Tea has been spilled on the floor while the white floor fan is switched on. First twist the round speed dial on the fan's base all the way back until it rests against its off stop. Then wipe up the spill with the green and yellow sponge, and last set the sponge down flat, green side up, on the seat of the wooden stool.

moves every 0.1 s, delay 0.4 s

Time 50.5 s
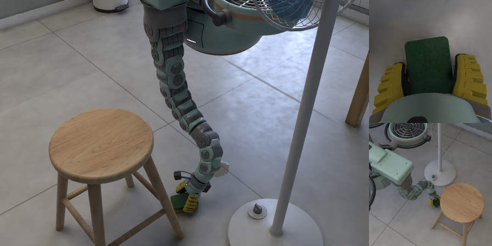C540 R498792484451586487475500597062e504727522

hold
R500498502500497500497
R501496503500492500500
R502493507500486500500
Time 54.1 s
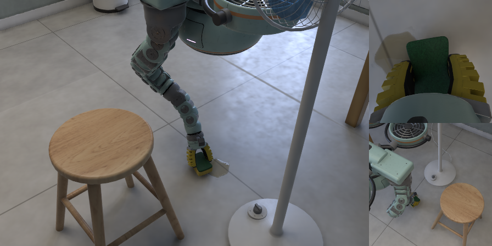C540 R515788530521587454409500458050e475718571

R503507501
R508504504501500500500
R515502507
R525501511
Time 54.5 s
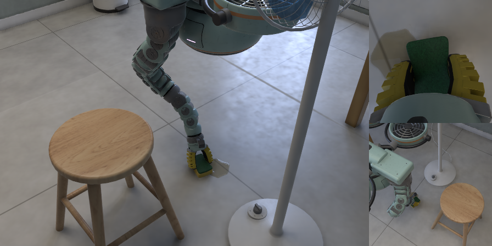C540 R516791530521586454409500458050e476720570

R534501515
R540501518
R540501518
R539500517
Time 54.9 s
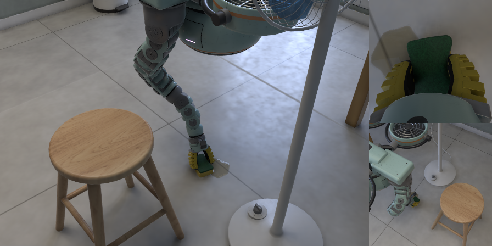C540 R518792531520587454409499459050e479721571

R536501516
R537500511
R537501507
R532500493
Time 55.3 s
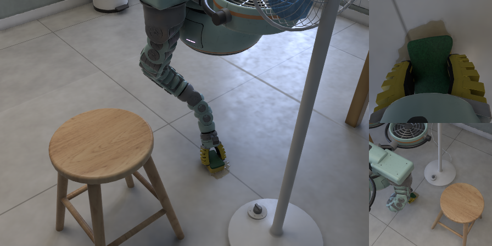C540 R531792537520586454409499459050e489721572

R523500481
R505500474
R488500473
R474501476
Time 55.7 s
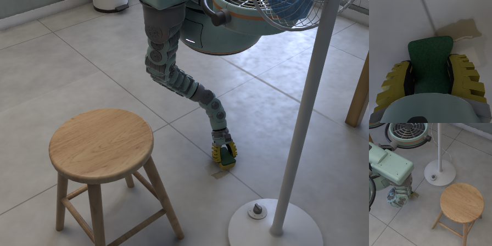C540 R543793540520587454409499459050e500722569

R468500478
R463501481
R463500482
R463501484
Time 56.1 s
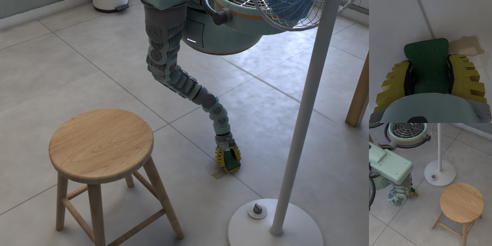C540 R544792532521587456409501458050e501722566

R464501484
R466501486
R472500487
R481501491
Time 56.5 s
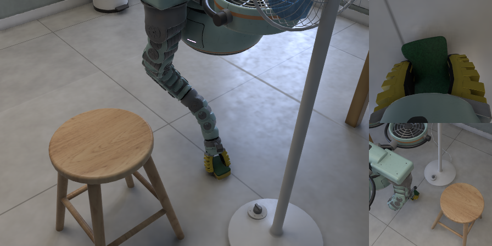C540 R531792525522587455409501458050e492723567

hold
hold
hold
R497500500
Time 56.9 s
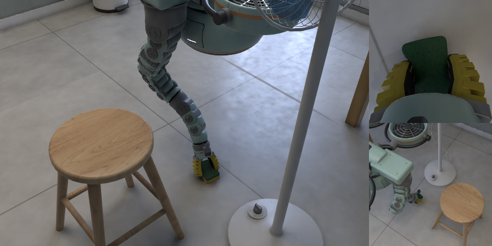C540 R520792520522587455409501458050e482724565

R496497499e501496500
R497493499e501492500
R498488500e501487500
R499483500e500483500
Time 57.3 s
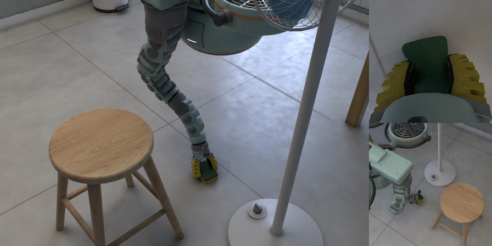C540 R520792520522586455409501458050e480724564

R500479501e500479500
R501475500e499476500
R501472500e499475501
R500473500e499475501
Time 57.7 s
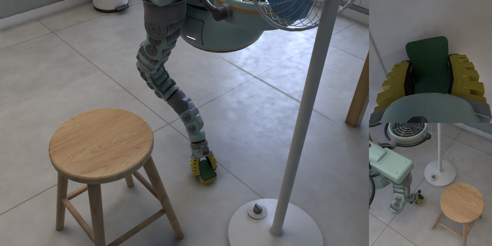C540 R519789520521587455409500458050e480721565

R500475499e500476501
R500477499e500477500
R501477499e500477500
R500478500e500478500
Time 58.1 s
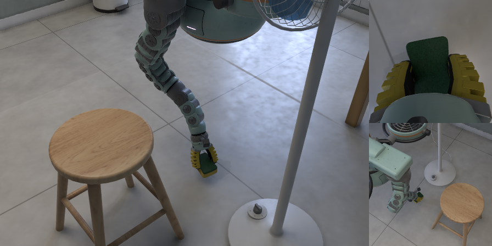C540 R519778520521587455409500458050e480712565

R500478500e500478500
R500479500e500478500
R500477500e500478500
R500478500e500478500
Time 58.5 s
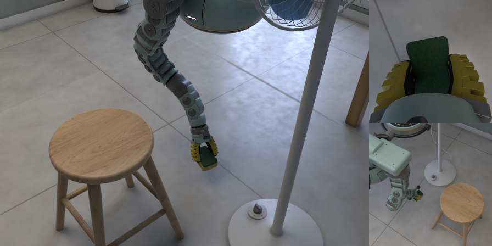C540 R519769520521587455409500458050e480702565

R500479500e500478500
R500478500e500478500
R500477500e500478500
R500478500e500478500
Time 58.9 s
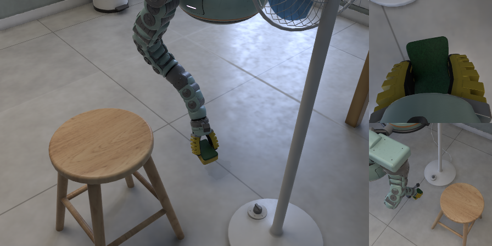C540 R519760520521587455409500458050e480694565

R500480500e501479499
R500478500e500478499
R500476500e500477500
R500476500e500477500
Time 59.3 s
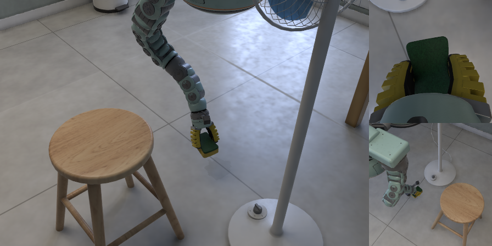C540 R519751520521587455409500458050e480685565

R500477500e500478500
R500479500e501479499
R500479500e501478500
R500478500e501477500
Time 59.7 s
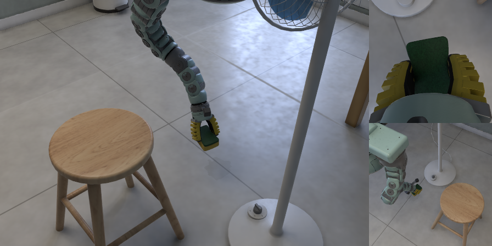C540 R519742520521587455409500458050e480676565

R500476500e500477500
R500476500e499477500
R500478500e500478500
R500479500e500478500
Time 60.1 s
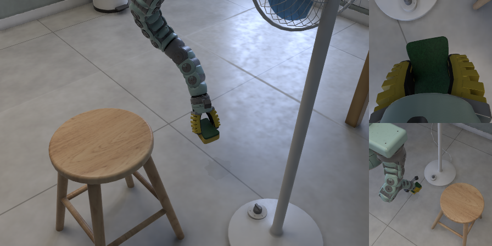C540 R519733520521587455409500458050e480667565

R500480499e501479499
R500483499e502480498
R500488500e502485499
R500492501e500491500
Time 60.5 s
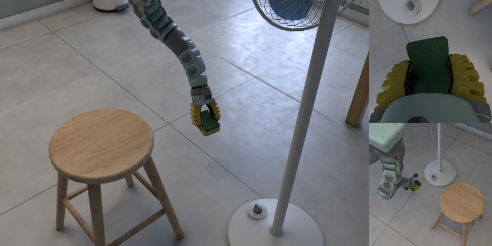C540 R519724520521587455409500458050e480657565

Re499497500
hold
hold
R499499498500501500500
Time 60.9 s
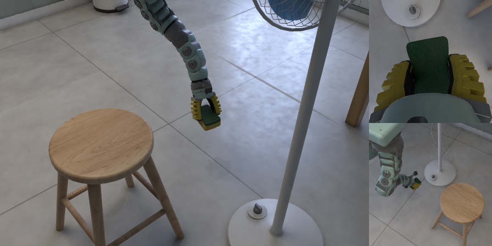C540 R519718520521586454409500458050e481650564

R497491487500504500500
R494482474499506501500
R493473462499508501500
R490470457499510501500
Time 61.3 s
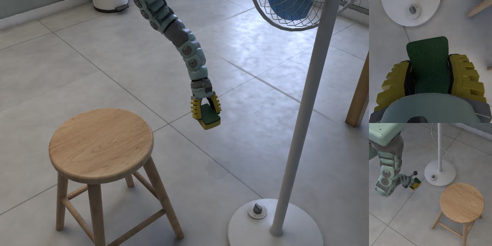C540 R519718520521587455409500458050e480649564

R490467455499511500500
R488466456499511500500
R487466457500511500500
R486466457500511500500e505495474
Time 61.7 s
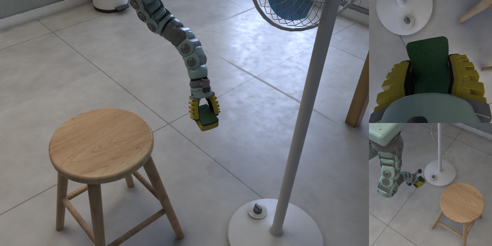C540 R516710509517587453406500467050e478649560

R484466457499512501500e509495475
R481466458499512501500e511494475
R478466459499512501500e510494473
R475467460500512500500e510493471
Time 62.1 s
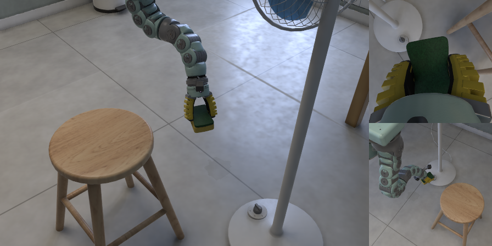C540 R511697493510587451402501480050e476647548

R472468462500513500500
R470468462499513500500
R466471466500514501500
R461473469500514501500e490489466
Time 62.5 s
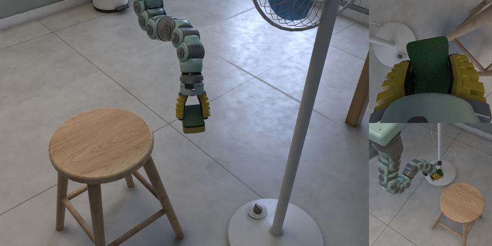C540 R503683476502587450400500496050e480645539

R457477473500515500500e478487469
R452482477500515500500e469485473
R448487482500514500500e464485480
R446492488500514501500e462484488
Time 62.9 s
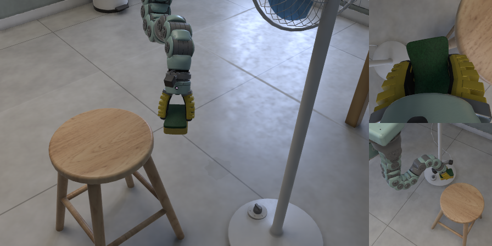C540 R491671462493587451401500514050e481642526

R445498495500514501500e462485497
R446503500499513500500e468490503
R450507504499511500500
R456509506499509500500
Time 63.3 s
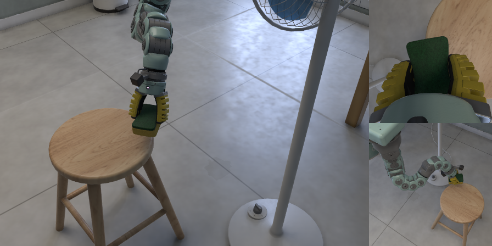C540 R471665453484587453406500533050e470636515

R464510506500507500500
R471509506500506500500
R483505503
hold
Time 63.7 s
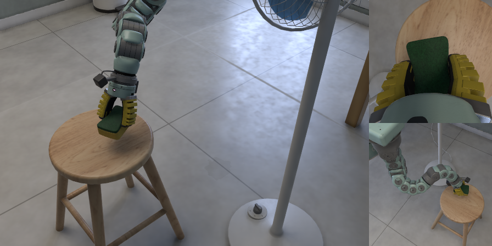C540 R450666453476587456413500549050e457632515

R500501501
hold
hold
R499511499
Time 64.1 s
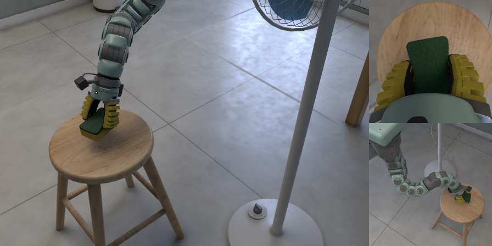C540 R440669455473587458416500554050e453632517

R499520498500500501500
R499523499
R500517499
R500512500
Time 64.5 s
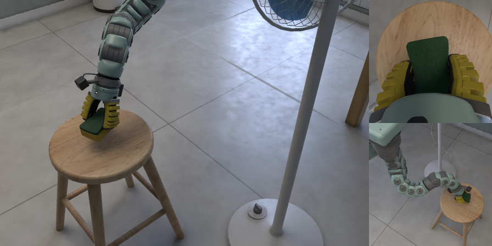C540 R440669455473586458416500554050e453632518

R501507499
R501503500500500500500
hold
hold
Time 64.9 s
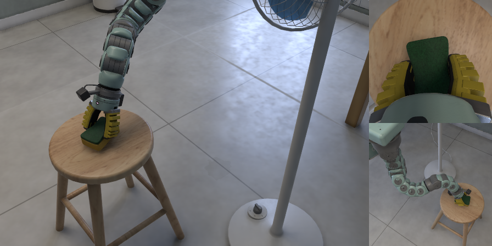C540 R440678455472587458416499555050e454635518

R500501500
hold
hold
R500501500500500500522
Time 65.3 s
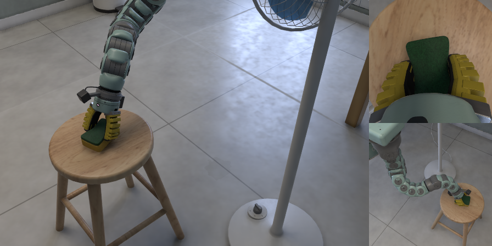C540 R440679454472586458416499555050e454636518

hold
hold
hold
hold
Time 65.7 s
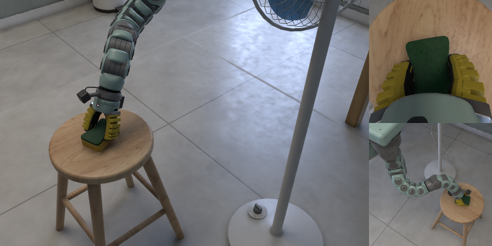C540 R440679454472586458416499555050e454636518

hold
hold
hold
R500498501500500500514
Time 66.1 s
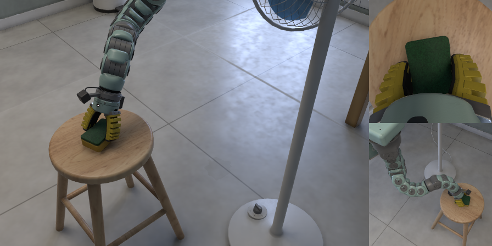C540 R440679454472586458416499555062e454636518

R501491502
R502481503
R506469506
R508461510
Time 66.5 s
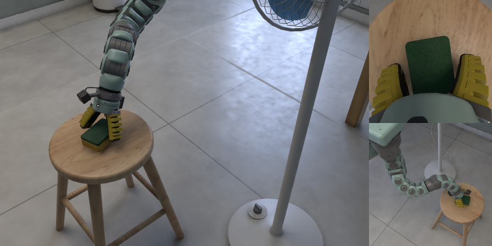C540 R440679454472586458416499555075e455636518

R509461511500500499500
R507468511e492482503
R504481506e492486502
R501493503e495493500
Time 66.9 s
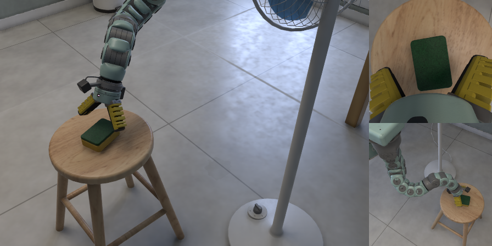C540 R441670457472586458416499555087e454633519

Re498498499
hold
hold
hold
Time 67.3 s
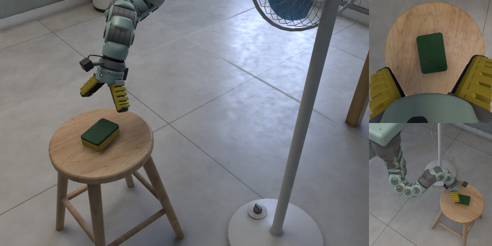C540 R444659461472586458416500555087e451627521

hold
hold
hold
hold
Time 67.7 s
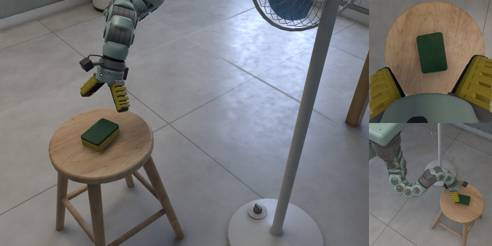C540 R444659461472587458416500555087e451627521

hold
hold
hold
hold
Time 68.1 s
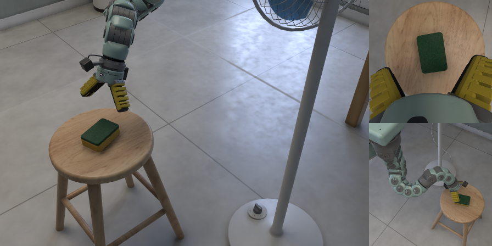C540 R444659461472587458416500555087e451627521

hold
hold
hold
hold
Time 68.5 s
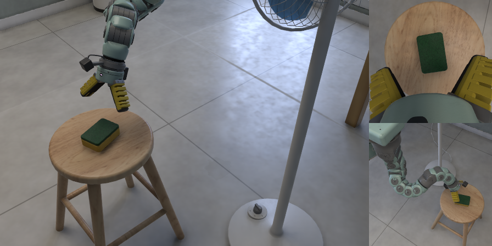C540 R444659461472587458416500555087e451627521

hold
hold
hold
